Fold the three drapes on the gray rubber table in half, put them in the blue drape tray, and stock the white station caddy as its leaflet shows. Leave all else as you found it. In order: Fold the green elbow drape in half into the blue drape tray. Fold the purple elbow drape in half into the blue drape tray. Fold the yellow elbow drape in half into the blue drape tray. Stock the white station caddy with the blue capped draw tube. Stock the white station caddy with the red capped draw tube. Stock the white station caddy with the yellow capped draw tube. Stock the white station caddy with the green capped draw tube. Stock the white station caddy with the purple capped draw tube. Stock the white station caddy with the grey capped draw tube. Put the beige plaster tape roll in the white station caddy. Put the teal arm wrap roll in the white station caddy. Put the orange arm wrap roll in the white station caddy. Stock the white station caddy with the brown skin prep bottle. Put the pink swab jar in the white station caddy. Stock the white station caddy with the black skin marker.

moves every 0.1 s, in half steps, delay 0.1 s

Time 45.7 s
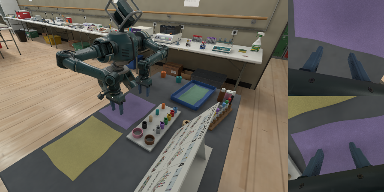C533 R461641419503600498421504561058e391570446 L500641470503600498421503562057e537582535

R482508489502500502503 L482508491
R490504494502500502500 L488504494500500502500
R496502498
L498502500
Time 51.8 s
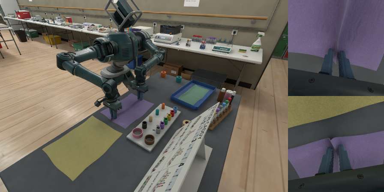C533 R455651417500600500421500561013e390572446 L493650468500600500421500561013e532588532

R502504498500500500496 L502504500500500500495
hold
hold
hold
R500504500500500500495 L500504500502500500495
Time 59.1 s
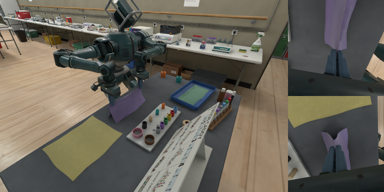C533 R455625417500600500421500561002e387569448 L493625468500600500421500561002e532574532

R500456500 L500454500
R500458500 L500460500e498470504
R500464500 L500464500e496474502
R500470500 L502468500
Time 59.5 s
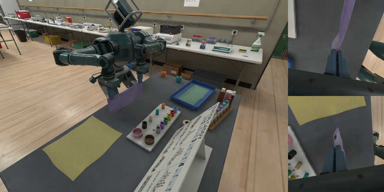C533 R455615417500600500421500561002e387567448 L493615468500600501421500561002e531569532

R500476500 L500474500
R500482500 L500484500
R502488498 L500490500
hold
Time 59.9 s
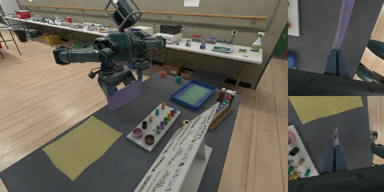C533 R455609417500600500421500561002e388566448 L493609468500600501421500561002e531566532

hold
L500500500498500500500
hold
hold
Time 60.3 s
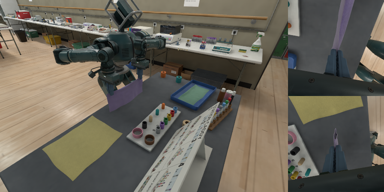C533 R455608417500600500421500561002e388565448 L493608468500600500421500561002e531565532

hold
R504500502 L506500500
R510498504500500498500 L512500502
R522498507498500496500 L522498505498500498500
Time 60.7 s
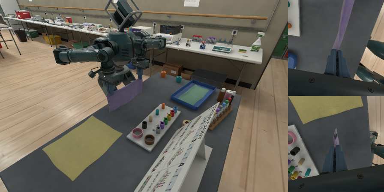C533 R455609417500600500421500561002e389565448 L494608468500600500421500561002e531565532

R532498507496500496500 L532496507496500496500
R542496509496500496500 L542496509496502494500
R548496511496502494500 L550496511496502494500
R556496514496502494500 L558494512496500494500
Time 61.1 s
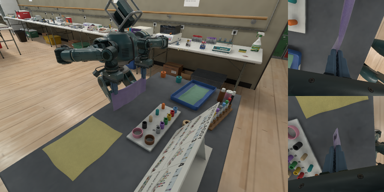C533 R462608418503600498421503561002e392564446 L500608469503600497421504562002e536565535

R562494516494502494500 L566494512496500492500
R570492516492500492500e536478493 L572494514494502492500
R572494516492500490500e542476493 L574494516492502492500e545490537
R575494518494502490500 L578494516492500492500e545490541
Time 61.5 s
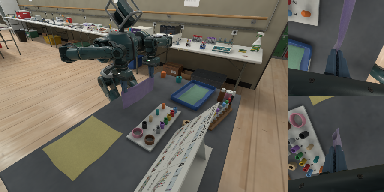C533 R476607422508599493422510562002e400560444 L515607472508599494422510562002e545564541

R577494518494502490500 L582494516494500490500
R581494518492500490500 L583494518494502490500
R581494520492500490500 L583494518492502490500
R579494520492502490500 L584494516492502490500
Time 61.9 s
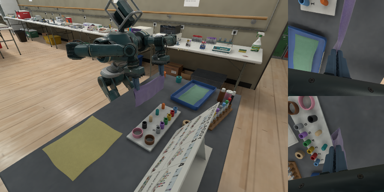C533 R493605425515598488424519562002e411556443 L533605475515598488424519562002e555563550

R577494518492502490500 L582494516492500490500
R575496518492502490500 L580496516492500490500
R575496518494500492500 L576498516494502492500e525496539
R570496516494500492500 L572498516494502492500
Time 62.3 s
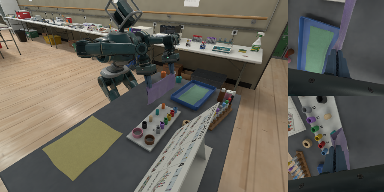C533 R511604430522596482426528561002e424554443 L551604479522596482426528561002e562564560

R566498516492502492500 L570496514494500492500
R564500516494502492500e550490511 L566498514494500492500
R562502514494500492500 L566502514492500492500
R564504514492500492500 L568506514492502492500
